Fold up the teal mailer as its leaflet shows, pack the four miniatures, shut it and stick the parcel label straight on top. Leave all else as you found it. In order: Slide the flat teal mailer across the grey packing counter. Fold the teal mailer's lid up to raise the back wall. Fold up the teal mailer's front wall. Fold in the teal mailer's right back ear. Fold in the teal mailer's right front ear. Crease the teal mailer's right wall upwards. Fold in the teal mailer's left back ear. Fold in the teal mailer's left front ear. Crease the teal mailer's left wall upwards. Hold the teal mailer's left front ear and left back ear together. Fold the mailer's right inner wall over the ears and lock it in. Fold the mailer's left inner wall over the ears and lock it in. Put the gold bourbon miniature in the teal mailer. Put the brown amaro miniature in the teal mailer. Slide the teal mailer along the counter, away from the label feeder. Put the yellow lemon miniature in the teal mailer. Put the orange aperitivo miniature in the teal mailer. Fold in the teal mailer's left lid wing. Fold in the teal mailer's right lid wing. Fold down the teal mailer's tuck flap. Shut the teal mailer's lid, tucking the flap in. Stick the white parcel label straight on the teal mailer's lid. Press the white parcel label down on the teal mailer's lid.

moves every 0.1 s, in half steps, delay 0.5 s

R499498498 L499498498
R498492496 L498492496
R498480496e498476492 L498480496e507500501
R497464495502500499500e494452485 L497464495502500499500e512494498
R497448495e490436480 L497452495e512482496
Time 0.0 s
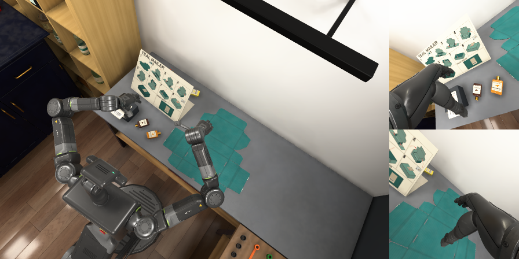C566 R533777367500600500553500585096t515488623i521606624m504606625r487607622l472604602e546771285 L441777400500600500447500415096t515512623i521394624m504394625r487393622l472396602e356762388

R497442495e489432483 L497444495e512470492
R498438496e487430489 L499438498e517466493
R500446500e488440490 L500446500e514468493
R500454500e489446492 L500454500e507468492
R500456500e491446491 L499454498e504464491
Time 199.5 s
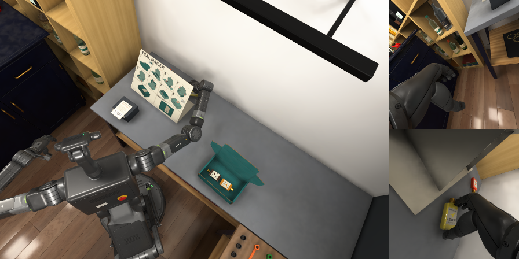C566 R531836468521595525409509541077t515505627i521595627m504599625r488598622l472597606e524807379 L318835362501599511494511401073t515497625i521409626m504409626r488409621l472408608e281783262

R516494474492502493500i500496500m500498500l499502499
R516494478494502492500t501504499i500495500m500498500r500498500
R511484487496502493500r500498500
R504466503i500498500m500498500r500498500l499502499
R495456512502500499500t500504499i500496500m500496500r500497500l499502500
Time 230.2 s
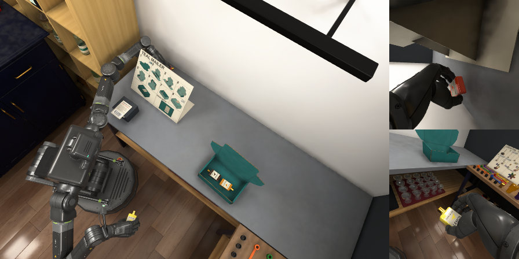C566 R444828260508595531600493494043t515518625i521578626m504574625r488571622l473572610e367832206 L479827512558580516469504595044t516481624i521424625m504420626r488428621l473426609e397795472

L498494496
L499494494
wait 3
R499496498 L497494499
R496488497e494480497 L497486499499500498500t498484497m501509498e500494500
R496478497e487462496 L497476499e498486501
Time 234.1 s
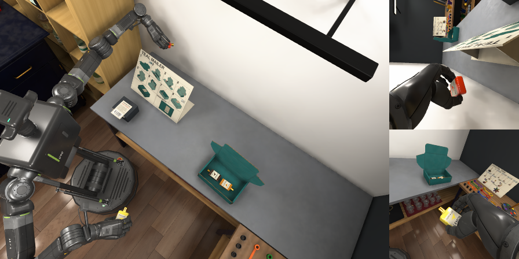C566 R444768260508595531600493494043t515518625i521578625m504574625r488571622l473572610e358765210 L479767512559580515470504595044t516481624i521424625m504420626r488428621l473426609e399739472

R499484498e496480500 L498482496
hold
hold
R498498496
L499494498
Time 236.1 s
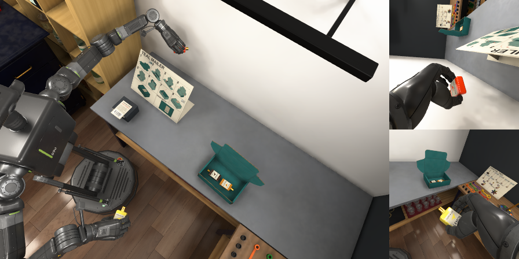C566 R444759260508595531600493494043t515518625i521578625m504574625r488571622l473572610e357754210 L506756488555580522458504591044t516481624i521424625m504420626r488428621l473426609e406734468

L493498386492480506500
L472500386492480506500
L462504387490480507500
L459504386488480508500t499484497
L459504386489478510500
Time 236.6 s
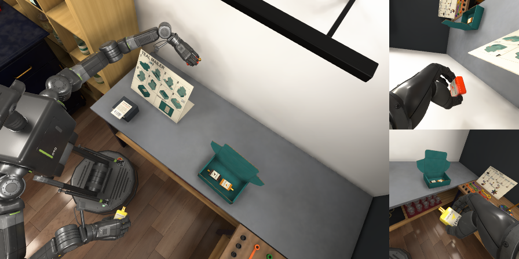C566 R444759260508595531600493494043t515518625i521578625m504574625r488571622l473572610e357754210 L521756465550582528446504584044t516481624i521424625m504420626r488428621l473426609e414738463

L463502389489478510500
L463502389489478510500
L463504389489480510500
L461504390488480508500e535510473
L461504390488480508500
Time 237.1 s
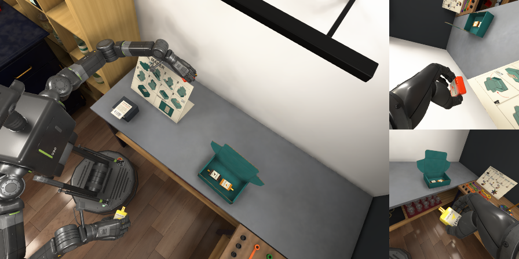C566 R444759260508595531600493494043t515518625i521578625m504574625r488571622l473572610e357754210 L514757440541586529433506574044t516481624i521424625m504420626r488428621l473426609e409739465

L461504390491478509500
L461504390491478509500
L461504390489478510500
L462504391489480510500
L462504391491480509500
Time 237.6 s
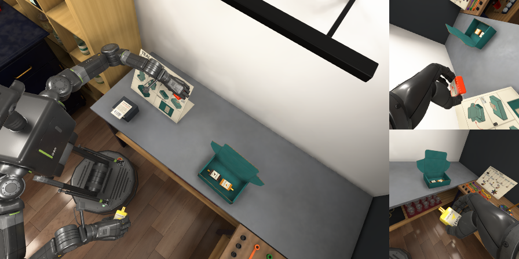C566 R444759260508595531600493494043t515518625i521578625m504574625r488571622l473572610e357754210 L504759410528592528420506559043t515480624i521424625m505421626r488428621l473426609e416742460

L460504392491480509500
L460504392491480509500
L465504403491482509500e544508419
L472502420492484506500e534502431
L481500451496490505500
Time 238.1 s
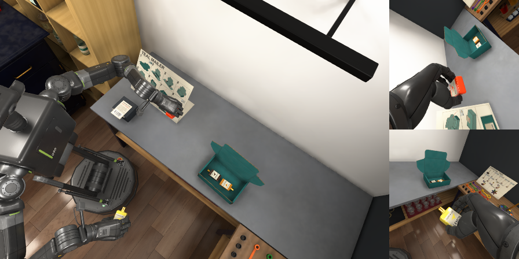C566 R444759259508595531600493494043t515518625i521578625m504574625r488571622l473572610e357754210 L495761385516596525411504545043t515480624i521424625m505421626r488428621l473426609e428746448

L489500479
L496498500t501484497
hold
hold
hold
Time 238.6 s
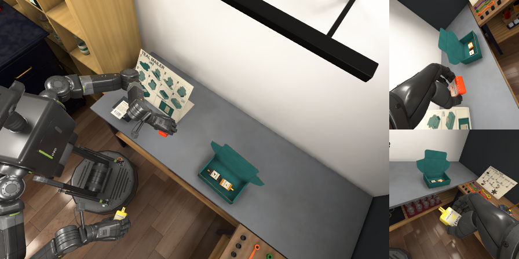C566 R444759259508595531600493494043t515518625i521578625m504574625r488571622l473572610e357754210 L487762360506598520404500530043t515480624i521424625m505421626r488428621l473426609e440749426

hold
L497498504499498498500
hold
hold
Rt503516496 L497498504
hold
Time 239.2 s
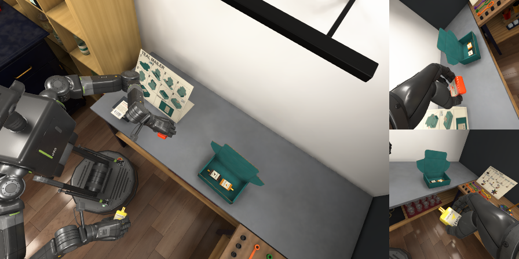C566 R444759259508595531600493494043t515518625i521578625m504574625r488571622l473572610e357754210 L486763360506598520404499529043t515480624i521424625m505421626r488428621l473426609e440749426

hold
hold
B502497503
B506491508
Rt501516497 B510485514
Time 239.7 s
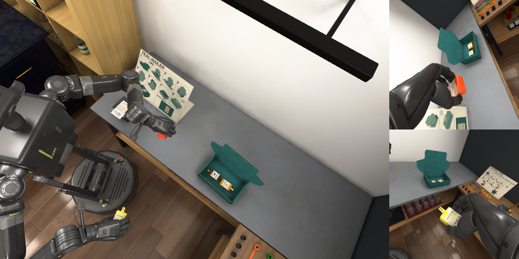C566 R444759259508595531600493494043t515518624i521578625m504574625r488571622l473572610e357754210 L486763360506598519404500529043t515480624i521424625m505421626r488428621l473426609e440750426

B514479520
B518474525
B522468530
Lt502484497m499509498 B525464535
B528460539
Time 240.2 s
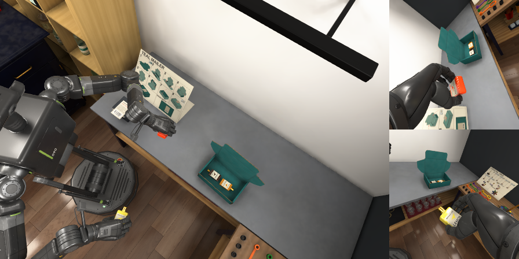C566 R447758259508595531600493496043t516518624i521578625m504574625r488571622l473572610e361754207 L487763360506598519404500527043t515480624i521424625m505421626r488428621l473426609e440750424

B531456543
B535451547
B537449550
B539446553
B541443556
